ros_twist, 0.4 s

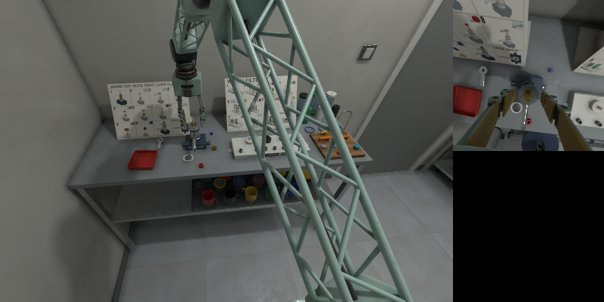R 898 282 151, -1 0 -100, 0 -100 0, 72. Camera 62 202 737, 72 -8 -69, -10 -99 0

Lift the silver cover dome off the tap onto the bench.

twist: {linear: {x: 0.000, y: 0.000, z: -0.015}, angular: {x: 0.00, y: 0.00, z: 0.00}}
gripper: {position: 0.072}
